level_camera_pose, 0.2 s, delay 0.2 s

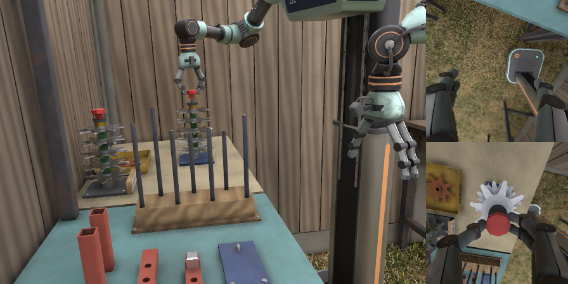R -95 134 1324, 0 100 0, 93 0 36, 34, tips 0 -26 145, 12 25 146, -12 26 146. L 337 234 667, 0 100 0, -36 0 93, 126, tips 0 75 145, 12 -74 147, -12 -74 147. Base. Camera 422, -1 25 97, 100 5 0
R476533581500600500593500536034t500500500i500500500m500500500 L584558417500600500464500593126t500500500i500500500m500500500 B500500500

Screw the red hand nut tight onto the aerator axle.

R476537581500600500593500536019t500529488i500477492m500476492
